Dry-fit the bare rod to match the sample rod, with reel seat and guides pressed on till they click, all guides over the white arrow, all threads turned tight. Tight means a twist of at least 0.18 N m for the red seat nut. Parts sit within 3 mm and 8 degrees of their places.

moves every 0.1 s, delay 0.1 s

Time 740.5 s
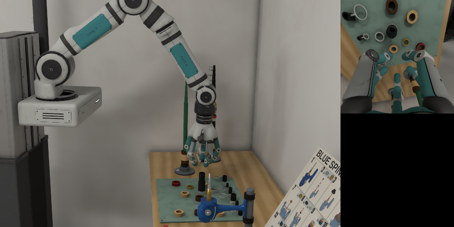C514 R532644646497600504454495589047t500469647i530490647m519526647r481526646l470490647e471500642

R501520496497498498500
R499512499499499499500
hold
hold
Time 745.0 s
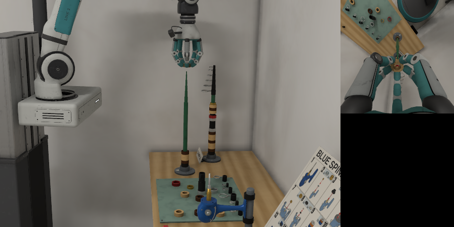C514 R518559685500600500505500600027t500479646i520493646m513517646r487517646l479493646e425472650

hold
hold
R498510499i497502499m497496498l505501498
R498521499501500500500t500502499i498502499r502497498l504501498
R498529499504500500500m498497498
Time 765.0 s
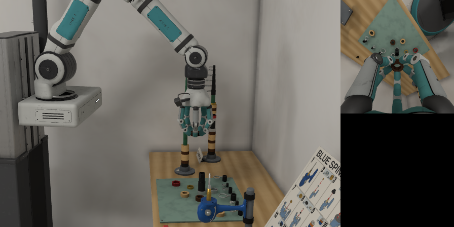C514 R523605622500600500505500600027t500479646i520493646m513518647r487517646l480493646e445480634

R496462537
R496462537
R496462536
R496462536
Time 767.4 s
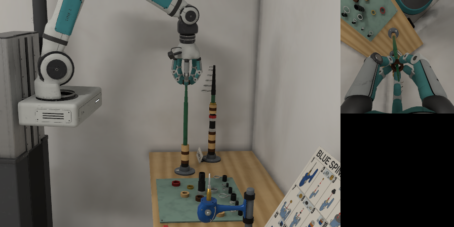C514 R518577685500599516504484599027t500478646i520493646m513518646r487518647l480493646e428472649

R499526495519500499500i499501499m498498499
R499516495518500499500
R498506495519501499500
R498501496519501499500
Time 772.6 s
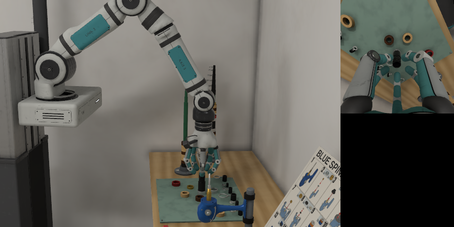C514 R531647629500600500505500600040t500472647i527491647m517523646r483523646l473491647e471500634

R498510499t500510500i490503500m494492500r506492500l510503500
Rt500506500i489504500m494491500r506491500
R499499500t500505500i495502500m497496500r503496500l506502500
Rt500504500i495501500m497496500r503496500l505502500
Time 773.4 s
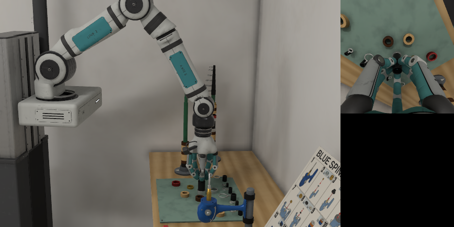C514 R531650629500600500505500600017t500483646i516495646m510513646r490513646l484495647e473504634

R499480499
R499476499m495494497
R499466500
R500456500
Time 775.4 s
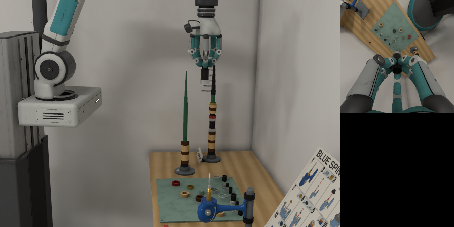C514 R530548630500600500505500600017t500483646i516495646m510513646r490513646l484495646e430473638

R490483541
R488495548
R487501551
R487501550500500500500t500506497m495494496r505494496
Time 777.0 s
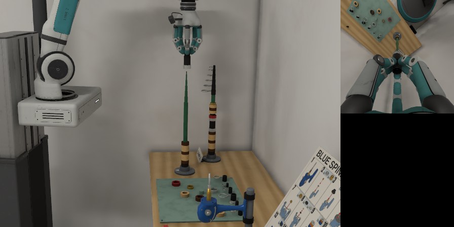C514 R518547685500600500505500600017t500483646i516495646m510513646r490513646l484495646e423471649

R498520498i496502498r503496498l507501497
R498529499t500504498m497496498l506501497
R498534499r503497498
R498536499i496501498m497497498l506501497
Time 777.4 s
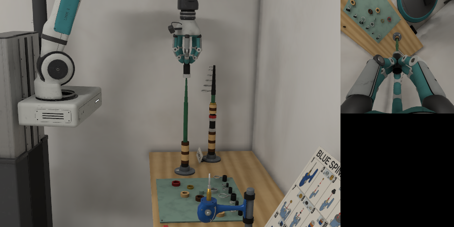C514 R518557685500600500505500600018t500483646i516495646m510514646r490514646l484495646e424471649

R499536499i497501498
R499536499t500503498r502497498l505501497
R498536499
R498536499i497501499l505501498
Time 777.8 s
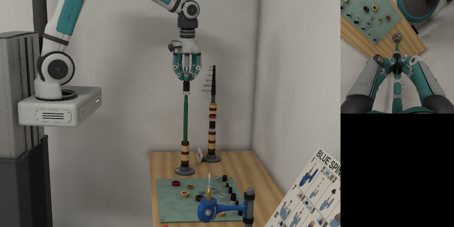C514 R518574685499600500505500600018t500483646i516495646m510514646r490514646l484495646e429473651

R499533498503500499500
R499522497509500499500
R498509496515500499500m498497498
R498503495518500499500
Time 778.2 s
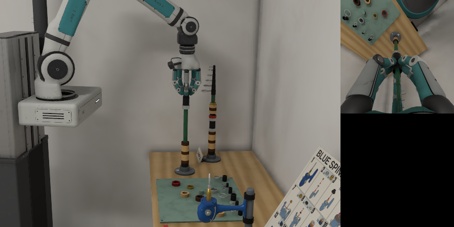C514 R518587685500600509505491599018t500483646i516495646m510514646r490514646l484495647e433474651

R499502495518500499500
R499503496518500499500
R499503496519500499500
R499503496519500499500m496495497r504496497
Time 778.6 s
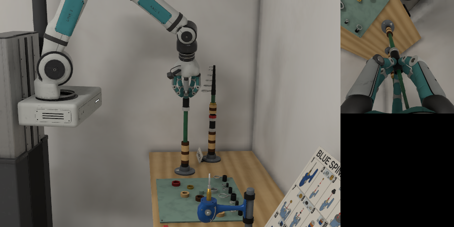C514 R517588684501593536504464593019t500484645i516495646m511515647r489515647l484495647e432474647

R499504496519500499500
R498504497519500500500
R498505497518500500500t500501500m496495497r504495497
R499511497515500499500
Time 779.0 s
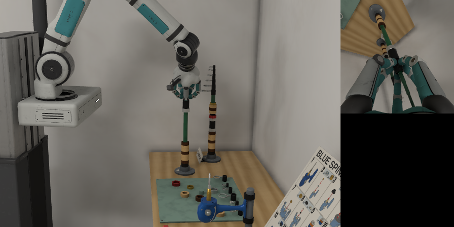C514 R517590683502580560504440580021t500485644i516496646m512516647r489517648l484496646e436475643

R499520498512500499500
R499532499507500500500t500499502i497501499m494493496r505492496l504500498
R499540500503500500500
R499543500
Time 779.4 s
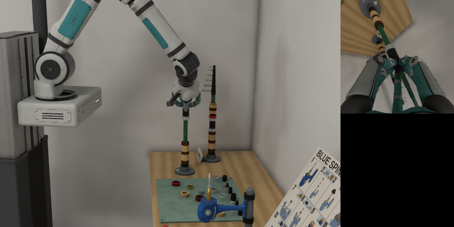C514 R518600682503571570503430571023t500486644i516497646m513518649r488520649l484496646e445479640

R499542500t500498502i498500499m493492495l502502499
R499535500
R498526500
R498514500
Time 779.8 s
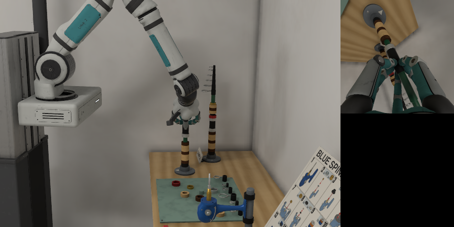C514 R518617682503571570503430571024t500486644i516497646m513518649r488520649l484497646e457487640

hold
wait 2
Rt500502500i490503495m485482487r513479486l509504495
Rt500510495i479507486m479473477r519470476l520508487
Rt500518489i471510477m474467466r525464465l529510477
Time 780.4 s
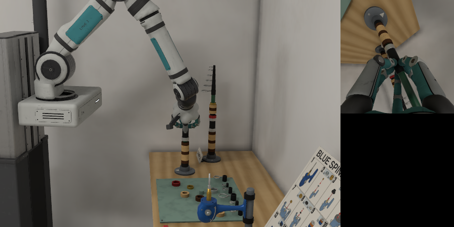C514 R518619682503572570503430572023t500486645i515497646m513517649r488519649l485497646e460489640

Rl527510478
R499500500m473468466l526510479
Ri473508479m474470469r529473468l526510480
R499500500
R499501500i473508480m473470469r530475469l525509481
R499503500t500516491m473470468r530475470
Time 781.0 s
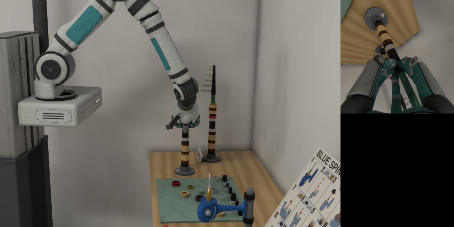C514 R518620682503572569503431572019t500487644i514498645m513517648r486513647l487498644e460489640

R499505500
R499506500t500515491i473507480m472470467r531475469
R499507500
R499508501t500513492i473506480m471470467r532475468l525507482
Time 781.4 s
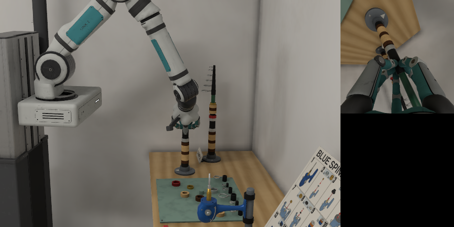C514 R518621682503572570503430572019t500488643i514499645m513517648r486514647l487499644e461490640

R499510501502500500500t500517488i471505477m477468471r524472473l529504478
R499510501
hold
R499505502
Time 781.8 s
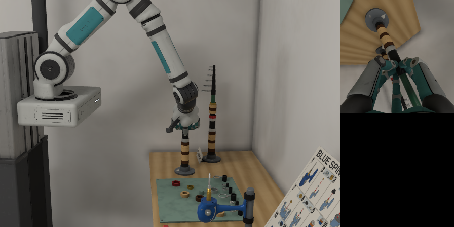C514 R518622682503571570503429571019t500491642i514502643m514517648r485514648l487501644e462491639

R499500502
R499496502
R499493502
R499493501i471506478m475471473r525474474l529505478
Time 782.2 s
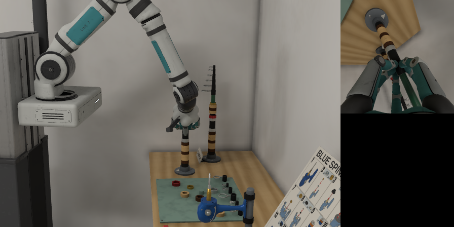C514 R518621682503571570504430571019t500489642i514500644m515516648r485513647l487500644e461490639

Rt500518488m475474474r525476475l528507478
hold
hold
R499495499t500510494i484504490m486486489r514487490l516504490
R499494497501500500500t500500499i499500500m500499500r500499500l501500500
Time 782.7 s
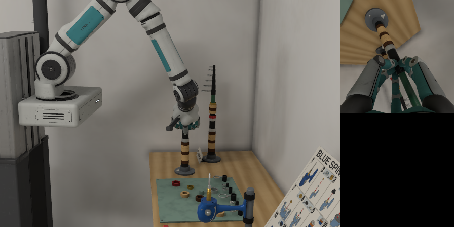C514 R518621682503572569504430572018t500488643i514498644m515514648r485511647l487498644e460490640

R498491489500500500500t500499500i501500500m501500500r500501500l499500500
R499488478497500500500t500499500i499501499m500500499r501499499l501501499
R501490466493502500500i500500499r502500499
R505496460489505501500t500496501i503498500m500503499r500503499l496498500
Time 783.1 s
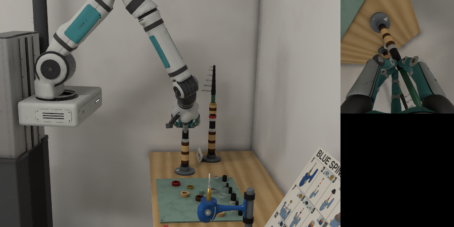C514 R518618676504575566504434575020t500487643i514498644m516514648r484512647l487498644e458488638

R511506463487508502500t500490503i508496502m500506500r499507500l491496502
R516513470486510502500t500487503i511494502m502508500r498509500l488494502
R517517473485511502500t500486502i513494502m503509500r497510500l487494502
R517517473485511502500
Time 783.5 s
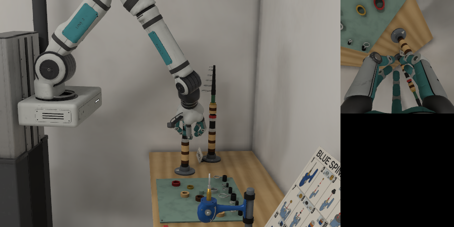C514 R523621660509586550516449585034t500476646i522494646m517520647r483519647l478493646e456486635

R517518473486512503500r498505500
R517518473486512504500l497499500
R517518474486511505500r500501500
R517518474486511505500
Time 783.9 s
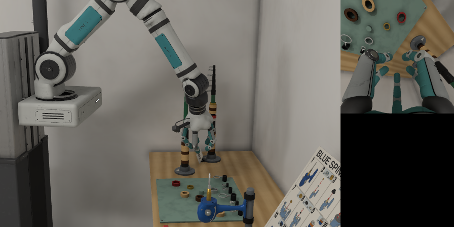C514 R531630648510595529534469589047t500469646i529491646m519525647r481525647l471490647e460490635

R518518474486512505500
R518518474487512506500
R516523476488510506500
R514528479489509505500
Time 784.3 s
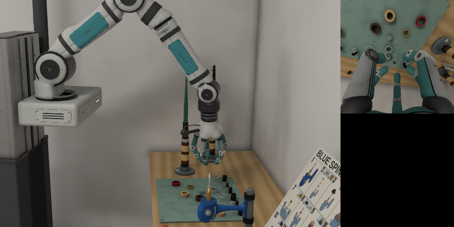C514 R539639636504600509551490586047t500469646i530491646m519525647r481525647l470490646e468498636

R508528487493506503500
R502524495497502501500
R499514499
R499504500500500500500
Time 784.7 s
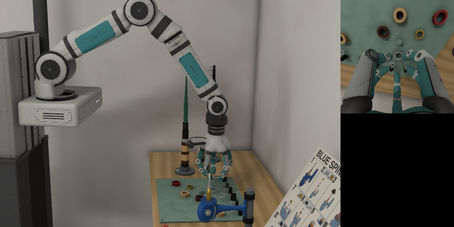C514 R542650631500600500557500582047t500469646i530491646m519525647r481525647l470490646e477508636

hold
hold
R499507500t500501500i499500500m498498499r502498499l501501500
R498515502t500502500m498499499r501499499
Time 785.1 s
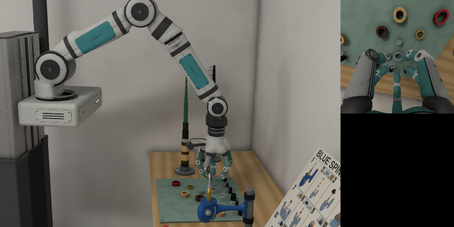C514 R542651631500600500557500582047t500469646i530491646m519525647r481525647l470490646e477509636

R498520502t500503499i495501498m496495498r504496498l505502498
R499522502t500501500i499500500m499499500r501500500l501500500
R498521501r499501500
R499517500t500503499i497501499m498497499r501498499l503501499
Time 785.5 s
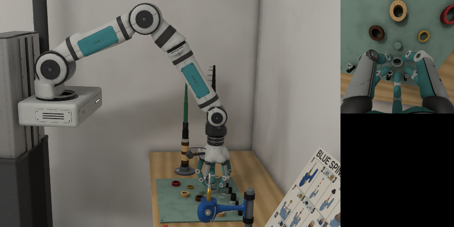C514 R542661632499600500557500582040t500471646i527491646m516522646r484523646l473491646e481515636

R499509499t500500501i500500501m500500501r499500501l500500501
Rt500501500i499500500m499499500r500499500l501500500
Rt500503499i495502498m497496498r502497499l505501498
R499499499t500502500i498501500m499499500r501499500l502500500
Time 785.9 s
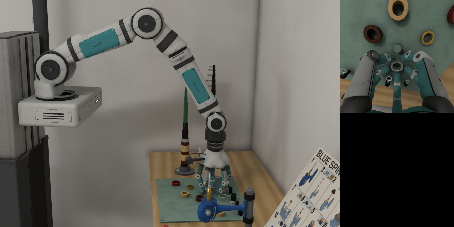C514 R542664632500600500557500582039t500472646i526491646m516522646r483523646l473491646e482519636

Rt500505501i497501501m498497501r503497501l504501501
Rt500503501r504495501
Rt500504500i496501500m498497500r502497500l504501500
Rt500505500i495501500m497496500r503496500l505502500
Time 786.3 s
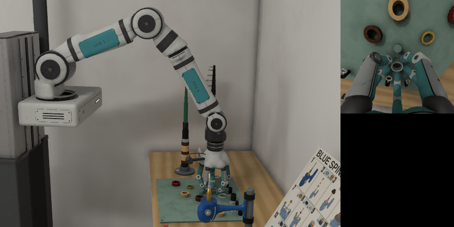C514 R542664632500600500557500582030t500477647i523493647m513519647r486519647l477492647e482519636

Rt500502499i498501499m498498499r501498499l502501499
Rt500504498i495502497m496495497r504495497l505502497
Rl505502497
hold
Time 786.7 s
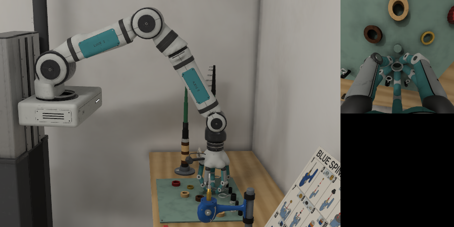C514 R542664632500600500557500582026t500479646i520494646m512517646r488517646l480493646e482519636

hold
R499497500r502496498
R499488500
R499477499
R499463500
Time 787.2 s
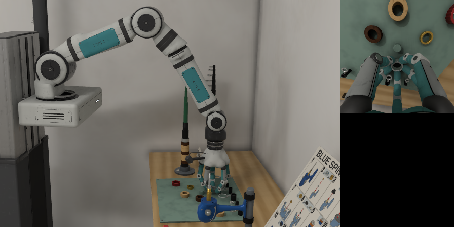C514 R542662632500600500557500582025t500479646i520494646m512516646r488517646l480493646e482517636

R498453502500499500500
R496449505500497500500
R495448509500496500500
R494448513500495500500i497500498
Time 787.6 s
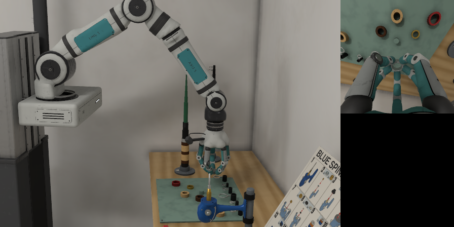C514 R541644633500600500555500583025t500479646i520494646m512517646r488517646l480493646e474504637

R492450516500493501500
R490451519500492501500
R489452521500491500500
R488452521501490500500
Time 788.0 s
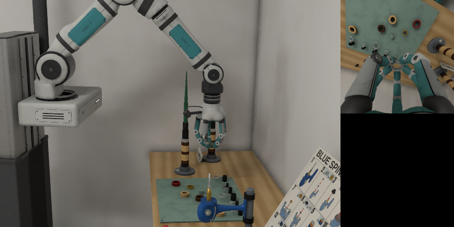C514 R538621641500600500547500589025t500479646i520493645m512516646r488517646l480493646e461491641

R488453522501490501500
R489453522500491501500
R489452522500491501500
R489452521500491500500
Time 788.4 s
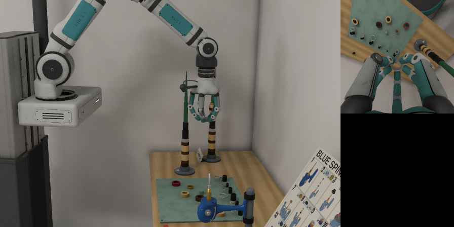C514 R533600651500600500533500594025t500479646i520493645m512516646r488517646l480493646e448481644

R489452521501491500500
R489453521501491501500
R489453522500491501500
R488454524500491500500
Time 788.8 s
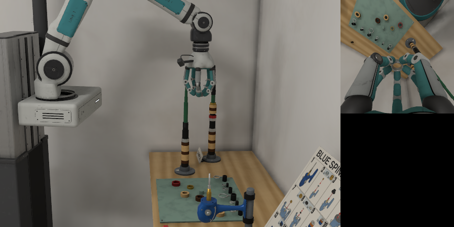C514 R529579661500600500519500598025t500479646i520493645m512516646r488517646l480493646e436475646

R486457526500491500500
R483467532500493501500
R482478536501496501500i497501500m498495498r503496498l504501498
R485489532501498500500
